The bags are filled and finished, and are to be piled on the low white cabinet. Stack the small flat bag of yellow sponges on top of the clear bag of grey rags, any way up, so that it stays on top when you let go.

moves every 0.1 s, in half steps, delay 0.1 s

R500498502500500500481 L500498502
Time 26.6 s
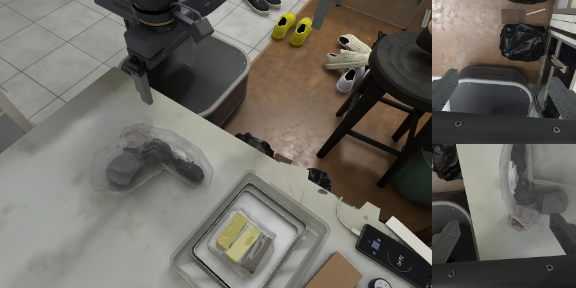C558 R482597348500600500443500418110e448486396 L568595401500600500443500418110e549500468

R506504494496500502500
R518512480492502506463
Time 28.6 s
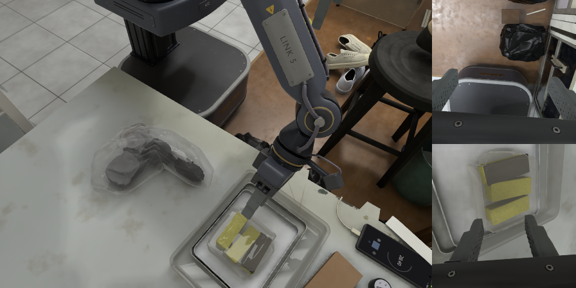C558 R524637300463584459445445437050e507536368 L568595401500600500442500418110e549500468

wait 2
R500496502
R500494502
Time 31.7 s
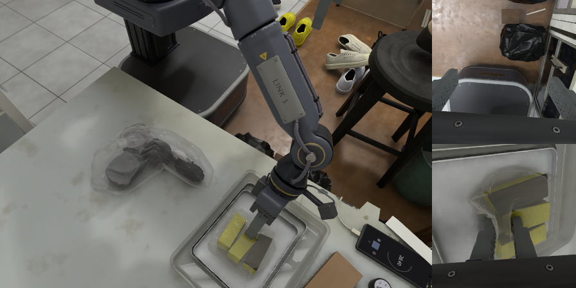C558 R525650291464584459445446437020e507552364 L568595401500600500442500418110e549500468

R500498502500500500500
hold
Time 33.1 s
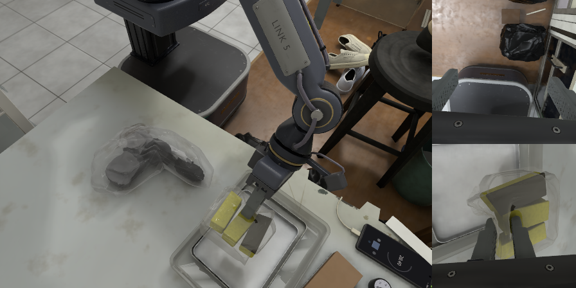C558 R520627295464584459445446437018e503530368 L568595401500600500442500418110e549500468

hold
hold
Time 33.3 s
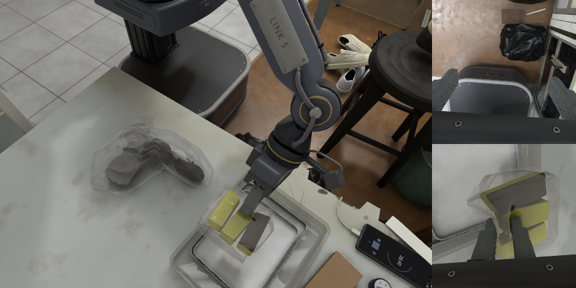C558 R520627296464584459445445437018e502529367 L568595401500600500442500418110e549500468

R484494516
R465490531
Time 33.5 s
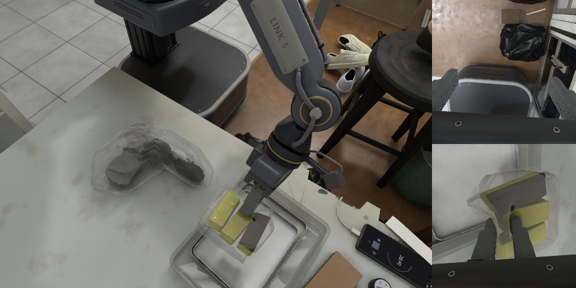C558 R519627297464584459445445437018e501528368 L569595401500600500442500418110e549500468

R451488543
R441490553
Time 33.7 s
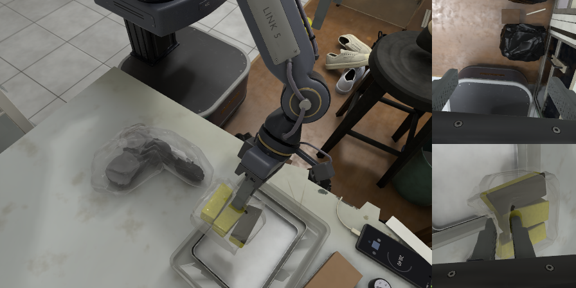C558 R514626301464584459445445437018e499522370 L568595401500600500442500418110e549500468

R433490562
R424492566
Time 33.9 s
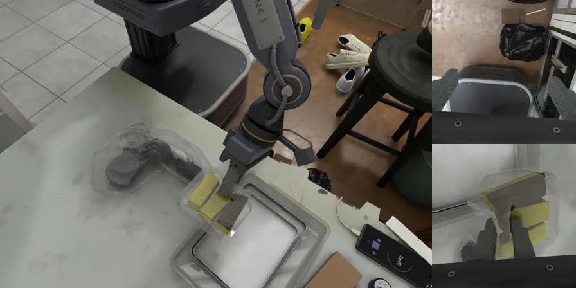C558 R508626306464584459445445437018e498519371 L568595401500600500442500418110e549500468

R420494568
R422496568
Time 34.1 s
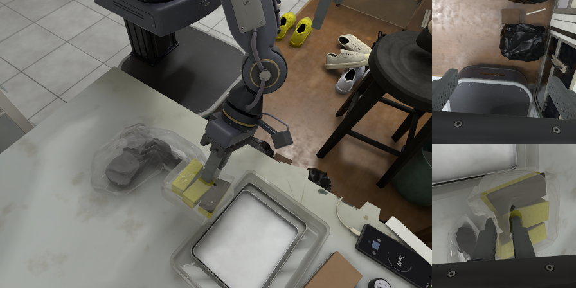C558 R498625315465584459445445437018e495510376 L568595401500600500442500418110e549500468

R420498570
R420500570e491470526
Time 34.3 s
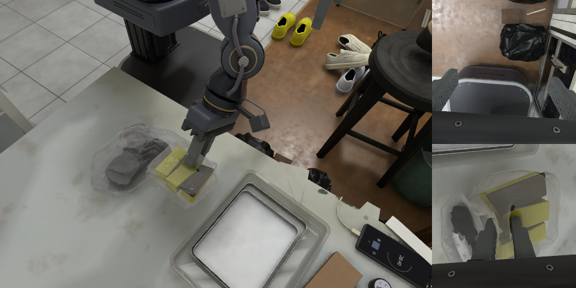C558 R492625321465584459445445437018e495508378 L568595401500600500442500418110e549500468

R420502570e497476526
R422504568e509486526
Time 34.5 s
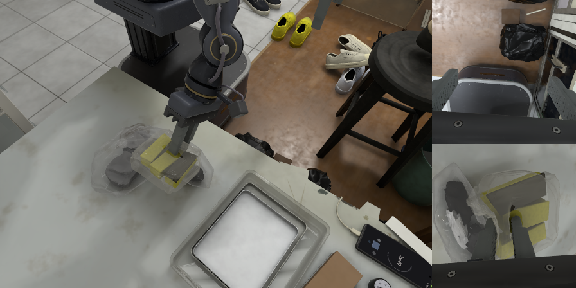C558 R483625329465584459445446437018e494504381 L568595401500600500442500418110e549500468

R433508558e525498525
R443514551e536512517
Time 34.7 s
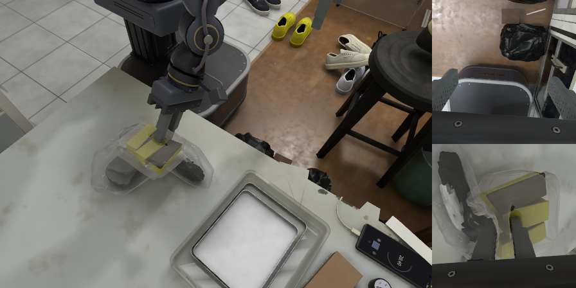C558 R474626337465584459445446437018e496503386 L568595401500600500442500418110e549500468

R455522541e530520503
R469526529e514522484
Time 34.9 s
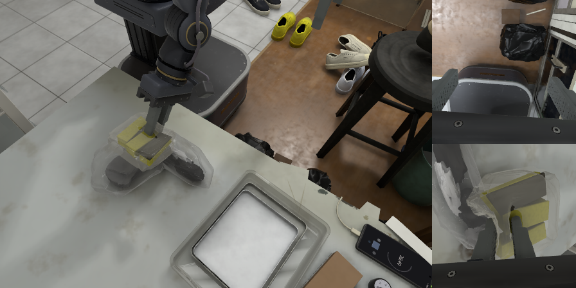C558 R469628341464584459445446437018e498503387 L569595401500600500442500418110e549500468

R484522514e503520478
R494518506e500516480
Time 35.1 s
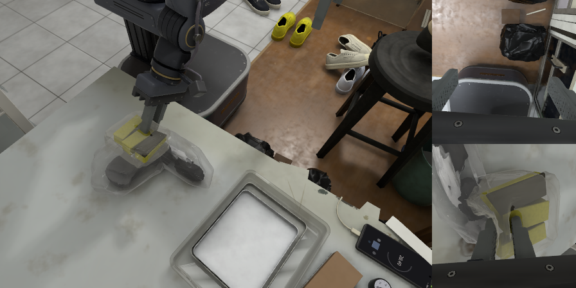C558 R467631343464584459445446437018e500506385 L569595401500600500442500418110e549500468

R498510502e500510488
Re500504496
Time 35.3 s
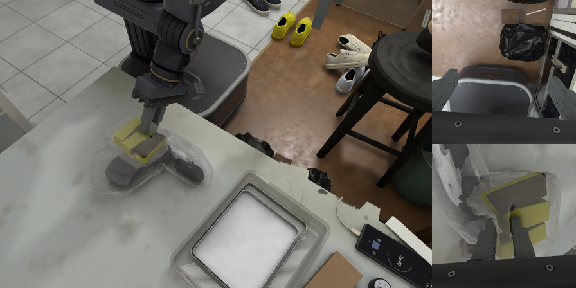C558 R466633344464584459445445437018e500508382 L569595401500600500442500418110e549500468

hold
hold
R500498502500500500540
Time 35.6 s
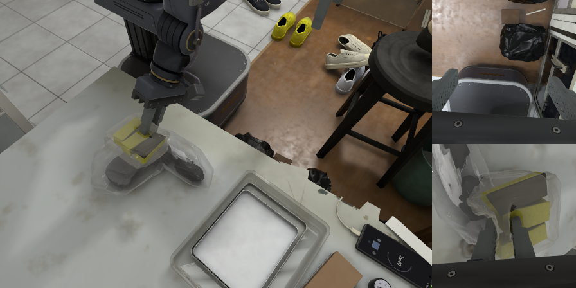C558 R466633344464584459445445437018e499508382 L568595401500600500442500418110e549500468

hold
hold
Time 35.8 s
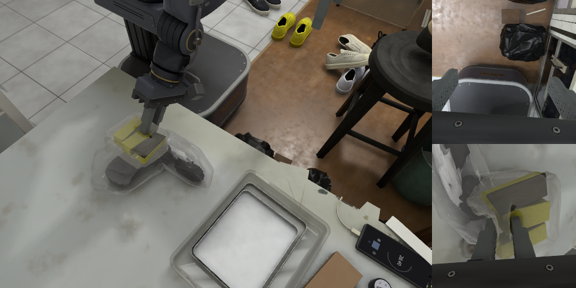C558 R466633344464584459445446437018e500508382 L568595401500600500442500418110e549500468

hold
hold
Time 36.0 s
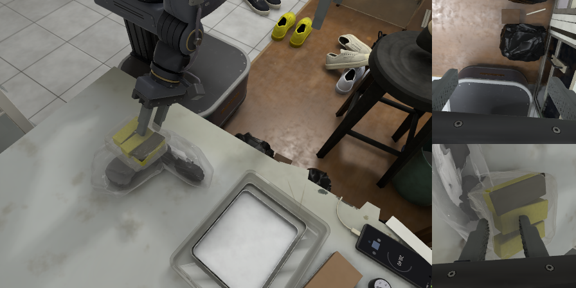C558 R466633344464584459445446437043e500508382 L568595401500600500442500418110e549500468

hold
hold
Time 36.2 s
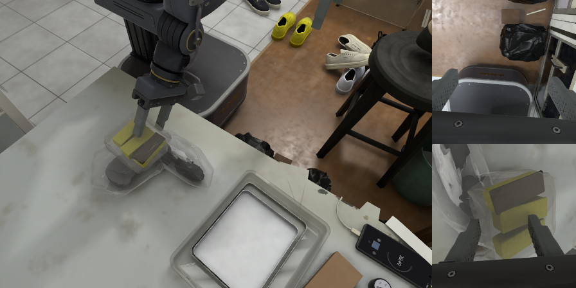C558 R466633344464584459445446437058e500508382 L568595401500600500442500418110e549500468

hold
R504492506
